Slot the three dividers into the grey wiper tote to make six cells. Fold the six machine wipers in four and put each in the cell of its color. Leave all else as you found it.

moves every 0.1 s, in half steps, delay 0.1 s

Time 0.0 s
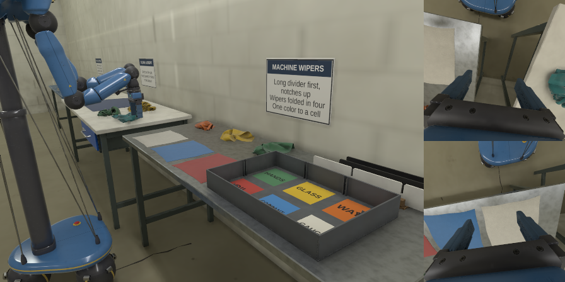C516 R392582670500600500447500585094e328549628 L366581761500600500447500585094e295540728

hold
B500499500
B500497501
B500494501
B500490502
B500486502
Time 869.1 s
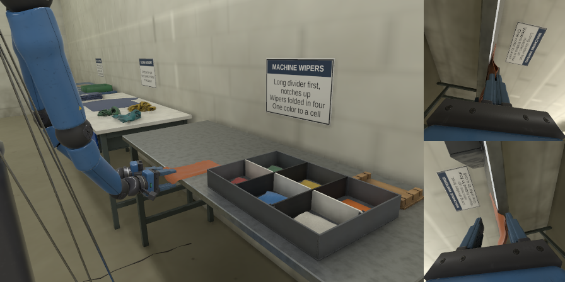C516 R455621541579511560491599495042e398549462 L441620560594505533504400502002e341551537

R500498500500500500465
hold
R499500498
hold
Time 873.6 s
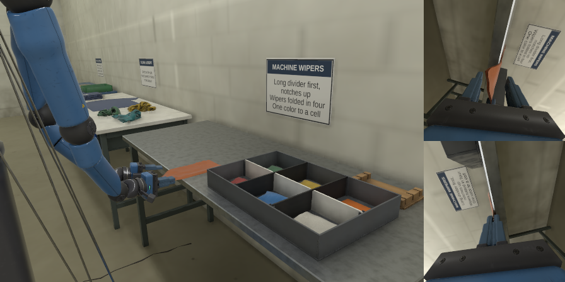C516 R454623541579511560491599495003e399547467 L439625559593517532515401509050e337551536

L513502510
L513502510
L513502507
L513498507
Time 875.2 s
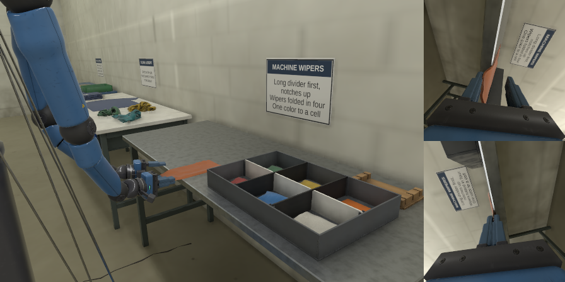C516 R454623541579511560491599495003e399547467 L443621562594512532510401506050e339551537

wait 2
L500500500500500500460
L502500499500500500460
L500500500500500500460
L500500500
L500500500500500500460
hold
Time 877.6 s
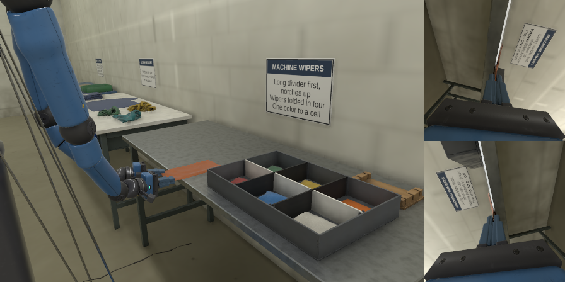C516 R454623541579511560491599495003e399547467 L442623561594512532510401506003e342551537

R501490502498500501500 L500490500
R504484502497500503500 L501484502498498504500
R506478501497500505500 L504478502497498505500
R507474502495498507500 L505474503497500505500
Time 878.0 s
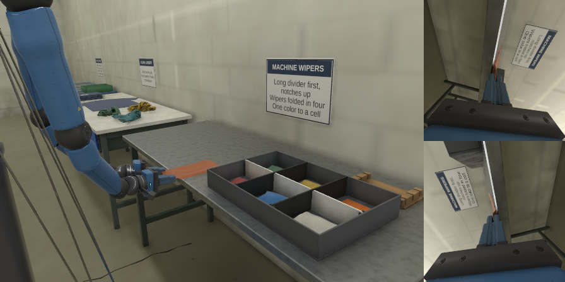C516 R455620541579514560488599493003e397550458 L443620562593515533513401508003e336551536

R507470505495498507500 L507470505497500505500
R509462505495500509500 L508464507496500508500
R511458507495500509500 L512460508493500511500
R512458508495500509500 L513458510493500511500
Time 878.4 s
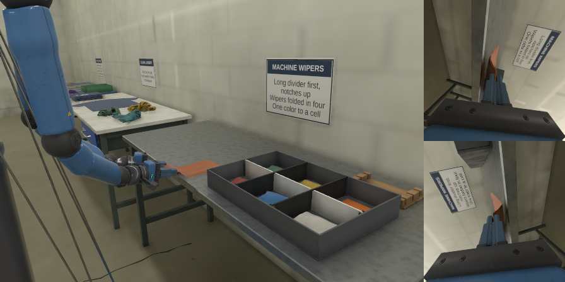C516 R457613542577522560482598488003e395551446 L445613563592522532519403512003e328550535

R513460507495500509500 L512460508495500509500
R511466507495500507500 L509468505495500507500
R508474507497500505500 L508476504497500505500
R507478505497500505500 L507480505497498505500
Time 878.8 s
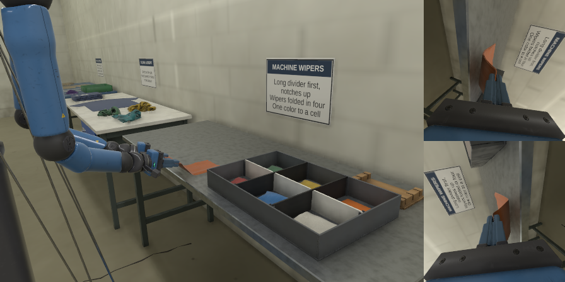C516 R459605544576528559476596485003e393551442 L447605564591529531525404515003e325549534

R507480505497500505500 L507482505497500505500
R507482502497500505500 L505482503497500505500
R506482501 L505482503498500504500
R504484502498500504500 L505484503498500504500
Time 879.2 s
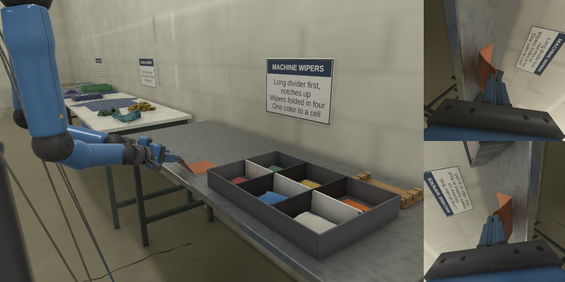C516 R461601545575532558473595483003e393551441 L448601565590532531528406518003e324549534

R505484503497500505500 L505484503498500504500
R505482503495500504500 L504484502497500505500
R505478503497500505500 L505478503495500507500
R508470504496500508500 L508470504496500508500
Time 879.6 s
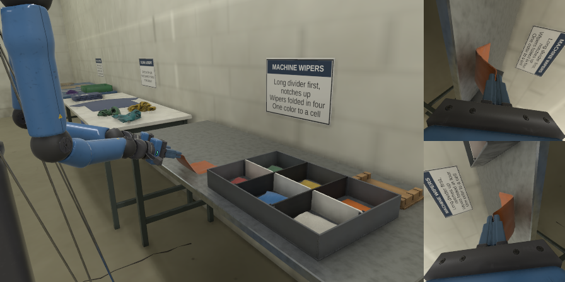C516 R462597545573537557469593481003e393551440 L450597566588536530531407520003e324549533

R511464504496500508500 L509466505496500508500
R509460505493500508500 L511462504495500509500
R509458505492500509500 L511458504493500511500
R509456505493500511500 L511456504493500511500
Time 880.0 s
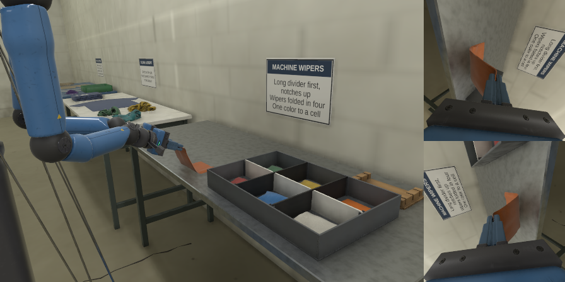C516 R464588546571544556463590476003e393551441 L452589567585544528538411524003e325549533

R509458505495500509500 L508458504493500511500
R508458504495500509500 L508458504493500511500
R508456501493502511500 L508456501493502511500
R507456499493500511500 L507456499495502509500
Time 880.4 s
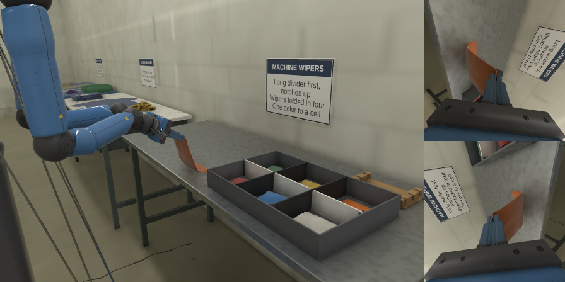C516 R466579547567552553456585473003e394551443 L454579568582552525545415528003e328550534

R504456499493500511500 L506456498495500509500
R503456495495500509500 L503456495495498509500
R502456493495500509500 L502456493495500509500
R500456490493500508500 L502456490495500509500
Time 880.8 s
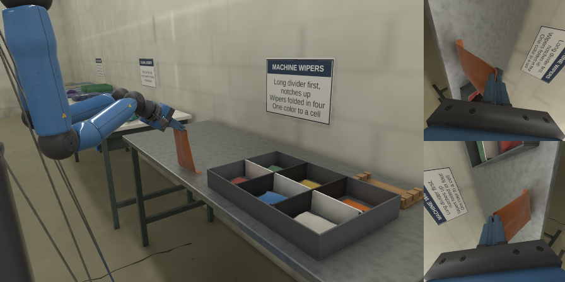C516 R467569546563559551449580469003e395551446 L454569567578558523551420531003e332550535

R500458487493500508500 L500458487492500509500
R499460486495500509500 L497460484493500508500
R498460481496500508500 L496460483496500508500
R494464477497500505500 L494464477497500505500
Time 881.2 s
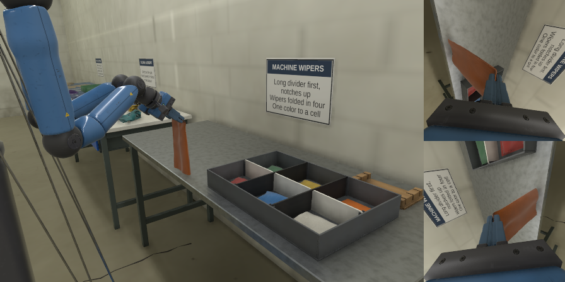C516 R467561543559564549445576466003e396551448 L454561564574564521555424534003e336551536

R493466472497500505500 L493464472497498505500
R490468469497500505500 L490466469497498505500
R489468468 L491468466
R491468466497500503500 L491470466498500504500
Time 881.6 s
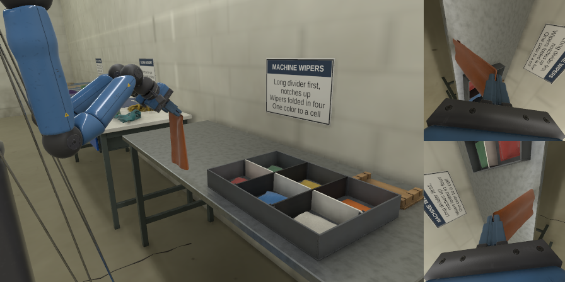C516 R465554537556568548442573464003e396551448 L452554558572567520558427537003e339551537

R491468466495498504500 L489468468497500505500
R490470469497498505500 L489468468497498505500
R490470469498500504500 L490470469
R492474471498500504500 L492474471498500504500
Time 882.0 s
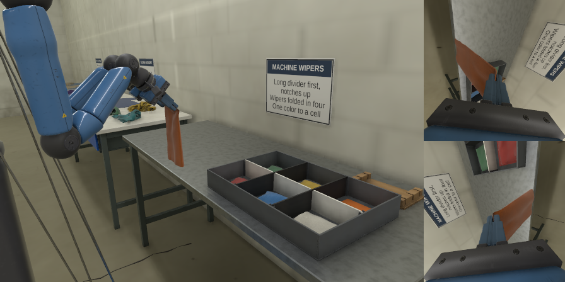C516 R462547530554570547441571462003e396551447 L450547550569569520560429538003e343551537

R493478475 L493478475
R495480481497500503500 L494480479497500503500
R496484485 L495484484
R497488490498498501500 L497488490498500501500
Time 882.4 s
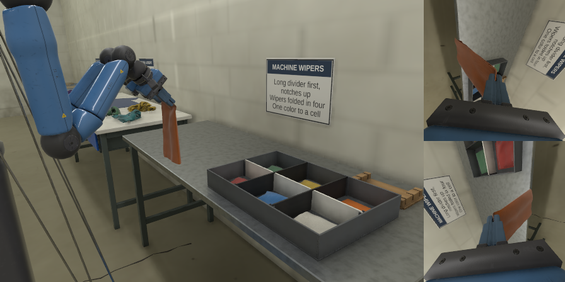C516 R461542525553572546439569461003e396551447 L448542545568571519561431539003e346551536

R497494493 L498492491
hold
hold
hold
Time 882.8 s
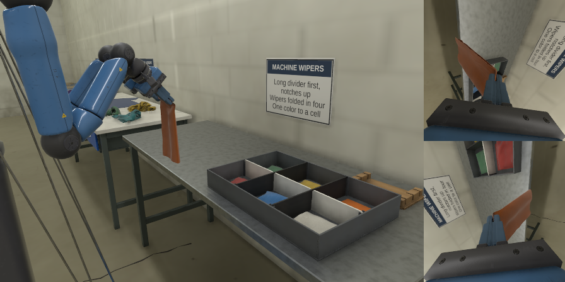C516 R460541523552572546439569460003e396551447 L448541544568571518561432540003e347550536

hold
hold
B500499500
B502495500
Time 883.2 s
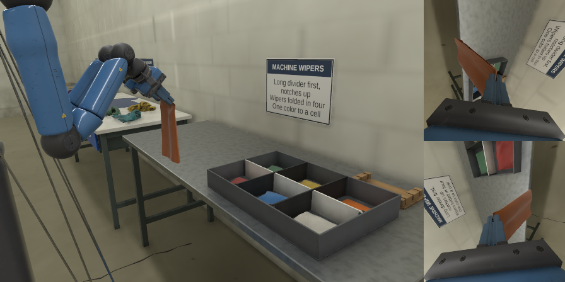C516 R461541523552572546439569460003e396551447 L448541544568571518561432540003e347550536

B505489500
B509482500
B512475500
B514468500
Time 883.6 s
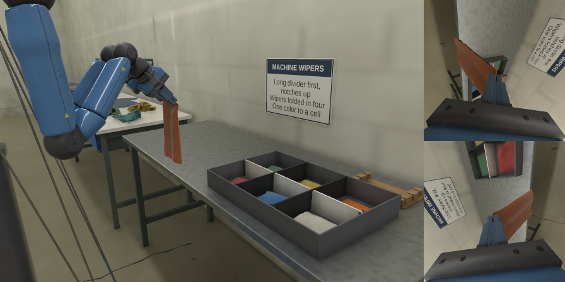C516 R466540519552572546440569460003e403551442 L454540539568571518561432540003e354550532

B516463501
B519458501
B521453501
B523449500
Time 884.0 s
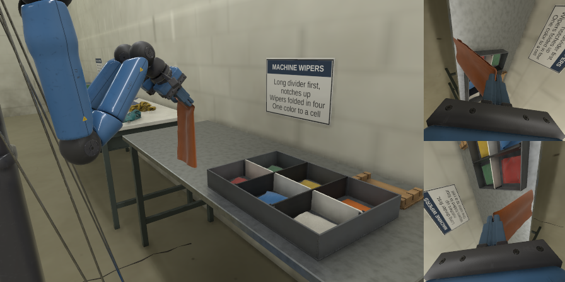C516 R483541507552572546440569460003e419551430 L470541527568571518561432540003e370550519

B524445500
B526442501
R503500497 B527439501
B528438501
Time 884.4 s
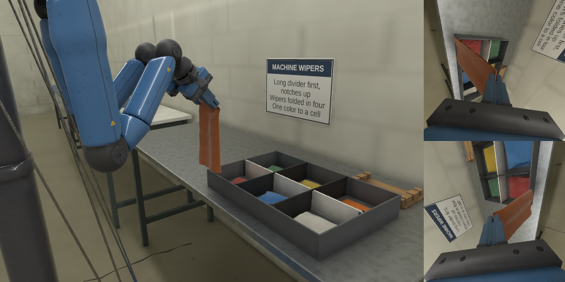C516 R506541491552572546440569460003e442551413 L493541511568571519561432540003e393550503

B528437501
B529436501
B529436500
B528436500
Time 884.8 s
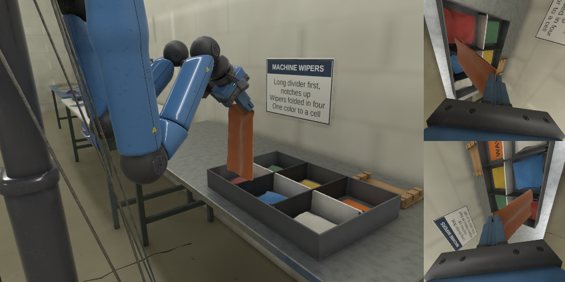C516 R528541475552572546440569460003e461551400 L515541495567571519561432540003e412550489

B527438501
B526441501
B525444501
B524448501
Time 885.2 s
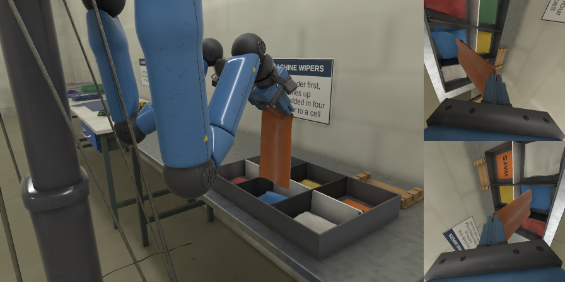C516 R552541457551572546440569460003e485551382 L540541477567571519561432540003e436550472

B522452501
B519457500
B517461500
B515467500
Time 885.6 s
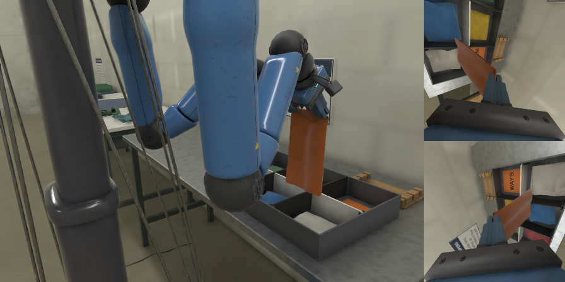C516 R573541443551572546440569459003e508551366 L560541463567572519561432540003e459550455

B512473500
B509480500
B506486500
B503493500
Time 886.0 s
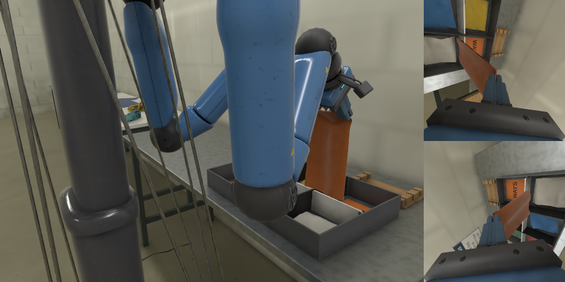C516 R581541437551572547440569460003e517551360 L569541457567572519561432540003e468550449

hold
hold
hold
hold
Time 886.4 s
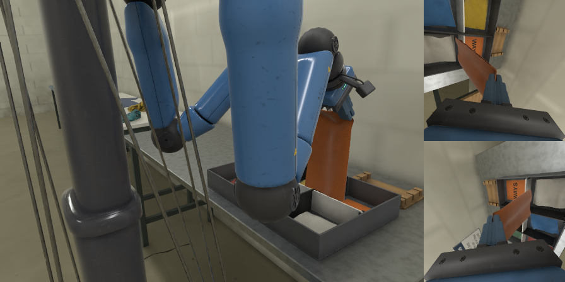C516 R581541437551572546440569459003e517551360 L568541457567571519561432540003e468550449

hold
hold
hold
hold
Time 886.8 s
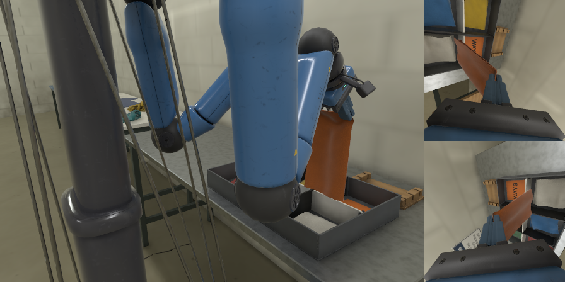C516 R581541437551572546440569459003e517551359 L569541457567571519561432540003e468550449

hold
hold
hold
hold
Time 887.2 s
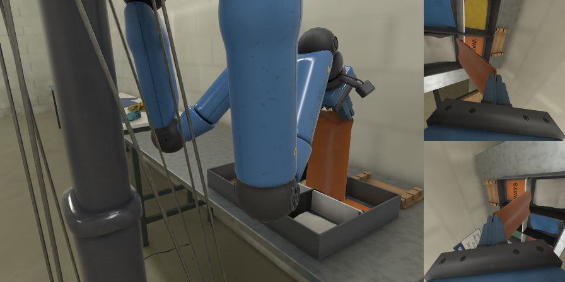C516 R581541437551572546440569459003e517551359 L568541457567571519561432540003e468550449

hold
hold
hold
hold
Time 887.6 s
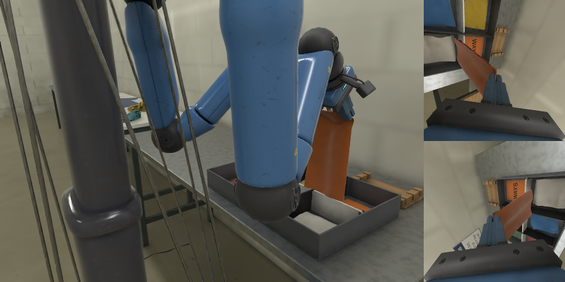C516 R581541437551572546440569459003e517551359 L568541457567571519561432540003e468550449

hold
hold
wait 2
R499504498 L499504498
R496510495498502501500 L497510497
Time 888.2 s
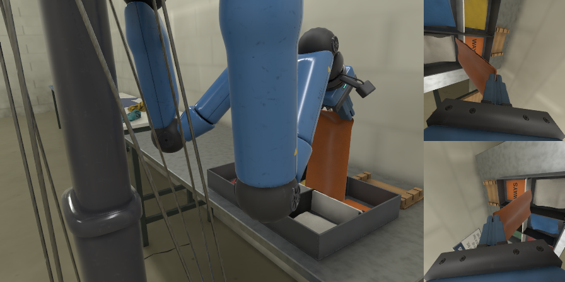C516 R581541437551572546440569459003e517551359 L568541457567571519561432540003e468551449

R497516493 L497518493498502501500
R495522491500502503500 L495524491
R496528488500502503500 L497528490500504503500
R496532488498504504500 L497532490498504504500
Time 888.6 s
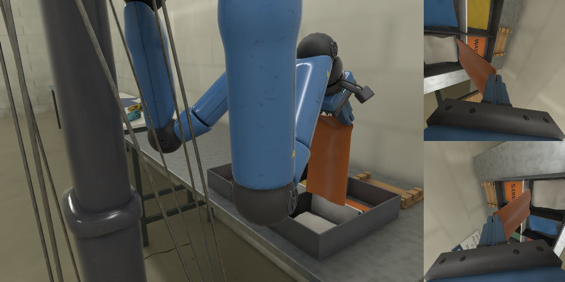C516 R580544436551573545438568460003e516551357 L568544456567572518562432540003e465551449

R500532490498504504500 L498534491498504504500
R505530496498504504500 L505530496
R513524503497502505500 L513524503498502504500
R518520509497500505500 L518522509495500507500
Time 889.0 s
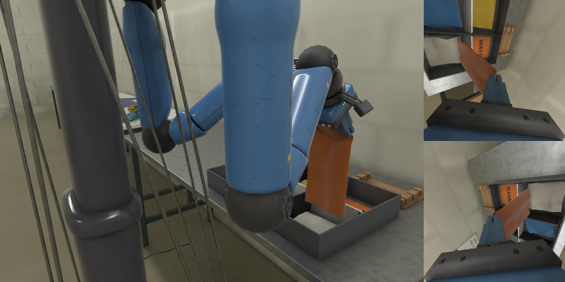C516 R581552434550575543435565461003e514551354 L568552454566574516565434539003e462551449

R523518512497500505500 L524518514495500507500
R527516514497500505500 L528516516497500505500
R529514517497500505500 L529514517497500505500
R529514517497500505500 L528512519497500505500
